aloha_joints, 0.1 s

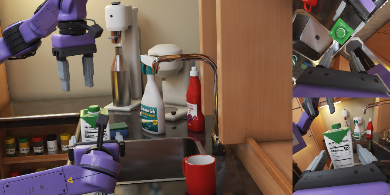R joints 54 57 124 84 136 85 -113, 534 -168 1078, -6 100 0, 100 6 -1, 94. L joints 115 -11 99 46 -19 -141 -123, 495 -100 1205, 0 0 -100, -86 -52 0, 52. Torso joints 754. Camera 613 -1273 1442, 4 97 -23, 100 -5 -5
[2.010, -0.197, 1.720, 0.796, -0.340, -2.456, -2.144, 0.55, 0.950, 0.987, 2.161, 1.472, 2.375, 1.483, -1.975, 1.00, 0.754]

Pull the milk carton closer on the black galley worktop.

[2.010, -0.198, 1.720, 0.794, -0.340, -2.456, -2.145, 0.55, 0.944, 0.948, 2.153, 1.531, 2.391, 1.361, -1.911, 1.00, 0.754]
